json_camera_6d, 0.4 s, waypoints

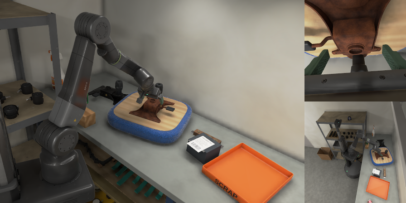R 0 -11 1380, 18 44 88, -91 -26 32, 107. Base. Camera 1711, 9 -88 -47
{"arm": {"position": [0.000, -0.011, 1.380], "rotation": [-0.372, 0.856, -0.358, -0.911, -0.264, 0.315], "gripper": 0.107}, "base": [0.000, 0.000, 0.000]}

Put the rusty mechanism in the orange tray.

{"arm": {"position": [0.010, 0.013, 1.429], "rotation": [-0.372, 0.856, -0.359, -0.912, -0.265, 0.315], "gripper": 0.107}, "base": [0.000, 0.000, 0.000]}
